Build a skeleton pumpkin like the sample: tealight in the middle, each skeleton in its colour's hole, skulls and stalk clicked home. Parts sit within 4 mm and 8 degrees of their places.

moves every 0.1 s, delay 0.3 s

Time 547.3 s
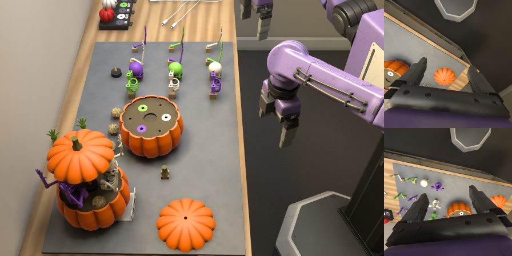C549 R539690507500600500536500407094e576674572 L546703423500600500537500407094e603638362

hold
B502500496
B506500486
B511500471
R499501501 B516499456
L498501502 B522499443
B526498434
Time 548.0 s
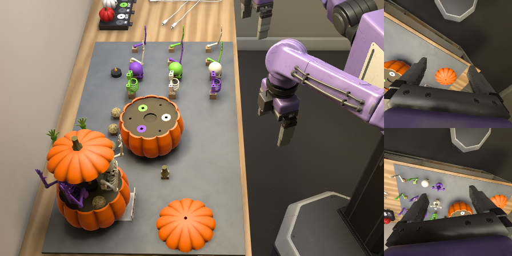C549 R540690509499600500534500406094e576674573 L545703425500600500535500406094e601638363

B529498427
R500500501 B530498422
B530498422
B530498423
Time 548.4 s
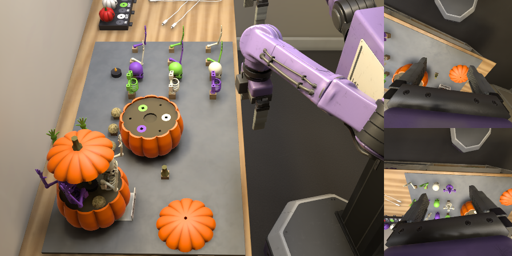C549 R541690524500600500518500402094e587674580 L532703440500600500518500402094e580638368

B528498428
B525498436
B521499446
R501499499 B516499459
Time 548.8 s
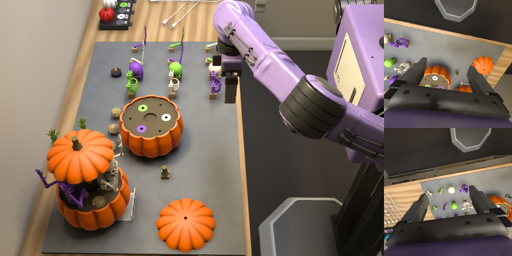C549 R546690542500600500496500400094e604674587 L519703463500600500496500400094e550638382

B511499473
R500499498 L501499498
R500499498 B501500503
B500500516
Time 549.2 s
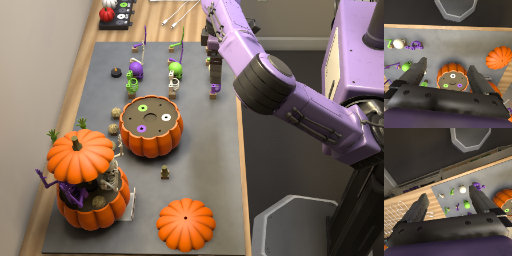C549 R552690554500600500482500402094e616675589 L513703479500600500482500402094e531638396

R500499498 B501500528
R498500498 L499500498 B501500540
B501500551
L499500498 B502500560
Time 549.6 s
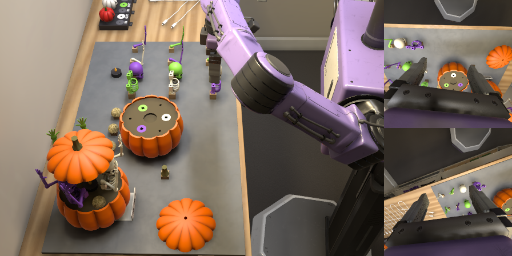C549 R551690553500600500482500402094e616674590 L513703478500600500483500402094e529638397

B502500568
L500500498 B502500575
R499500499 B503500580
B503500582
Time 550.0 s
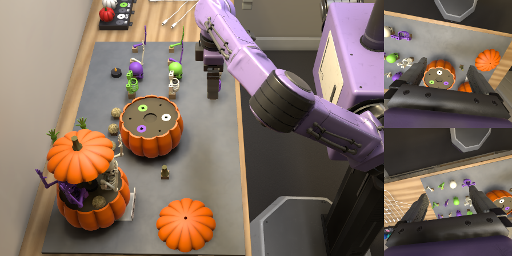C549 R537690543500600500496500400094e597674588 L510703464500600500496500400094e537638385

L500500499 B503500583
B502500583
B503500580
B502500575
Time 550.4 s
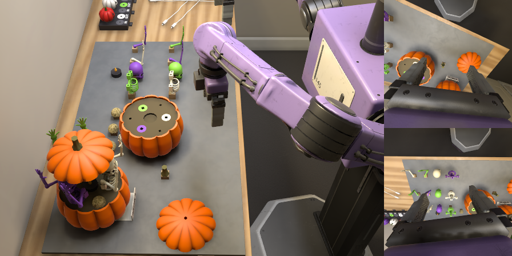C549 R516690521500600500521500402094e567673581 L509703437500600500521500402094e553638369

B502500568
B502500560
R501499501 B502500550
L500500501 B502500539
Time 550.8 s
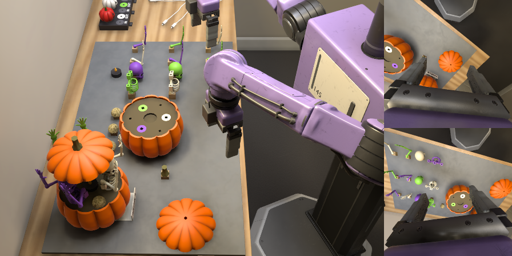C549 R503690497500600500542500409094e538673567 L515703414500600500542500409094e573638357

R501500502 B501499527
L500500502 B501499514
L499500502
hold
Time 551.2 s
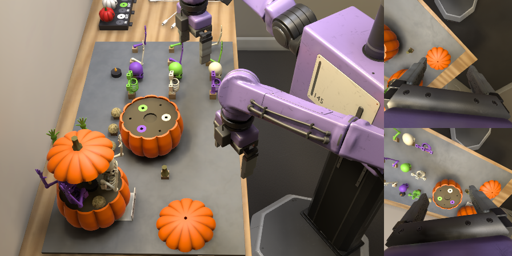C549 R497690481499600500554500416094e522673554 L520703401500600500554500416094e587638352

R500500501
hold
hold
R500500500 B500500500
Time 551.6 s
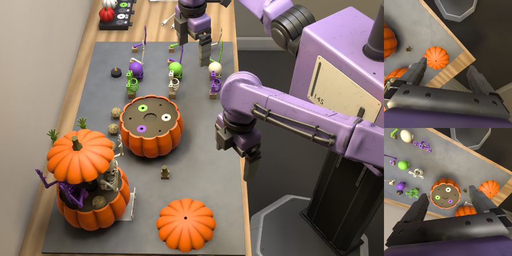C549 R497690480500600500555500416094e519674551 L521703400500600500555500417094e589638352

R498500502
R492500507
R487500512500500500461
R486500513
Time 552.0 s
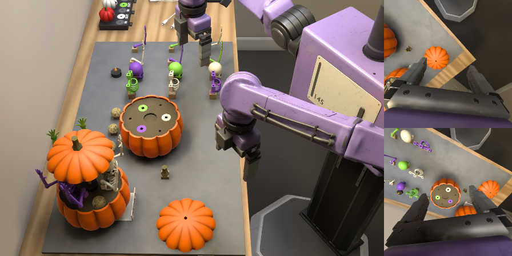C549 R497690480500600500555500416094e519674551 L521703400500600500555500417094e589638352

R488501511
R490501509
R491501508
R492501508
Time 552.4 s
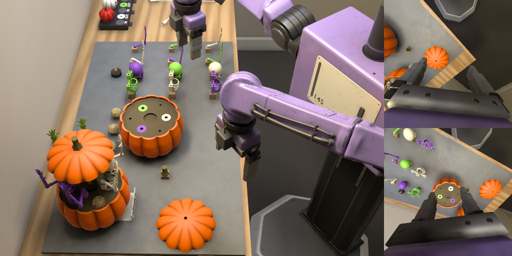C549 R493690483500600500555500416055e519676552 L521703400500600500555500417094e589638352

R492501508 Le500500500
R492502508
R492503508
R492500507
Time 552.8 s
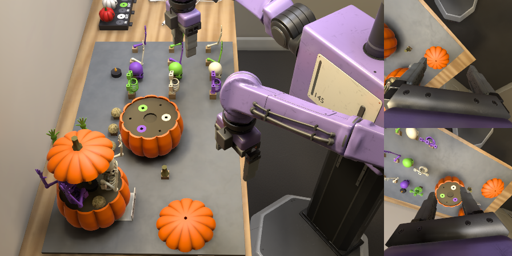C549 R490690486500600500555500416055e520678552 L521703400500600500555500417094e589637351

R492500508
R492501508500499500500
R491502510
R479510520
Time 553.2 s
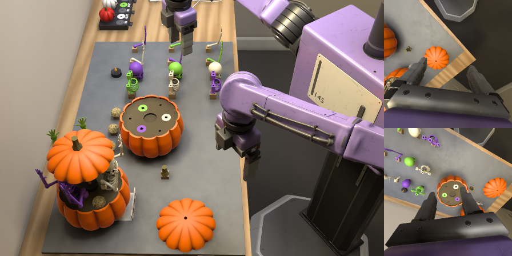C549 R488691488500600500555500416055e521678553 L521703400500600500555500417094e589638351

R464520533
R452533544500499500500
R446542551e513514509
R444548553
